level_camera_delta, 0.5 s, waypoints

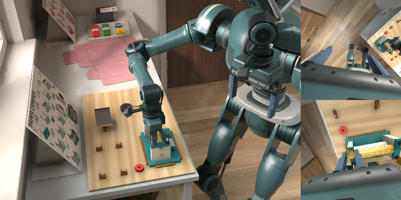R -27 937 1049, 1 100 0, -23 0 97, 24. L 239 587 789, 0 100 0, -66 0 75, 110. Base. Camera 1065, -2 58 81, 100 4 0

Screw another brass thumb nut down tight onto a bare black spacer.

R499500500500627500489 L500500500 B499500500
